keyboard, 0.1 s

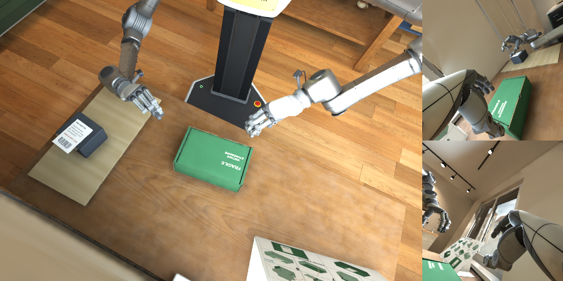R -99 776 492, 70 37 -61, 18 -92 -36, 27, tips 14 21 134, 16 81 135, 7 47 80, -11 43 71. L 230 797 477, -31 94 -14, 84 34 41, 81, tips 11 -2 134, 25 -99 135, 6 -100 135, -11 -100 132. Base. Camera 989, 8 88 46, 100 -9 0

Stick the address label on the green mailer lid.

B -6 -25 1.4
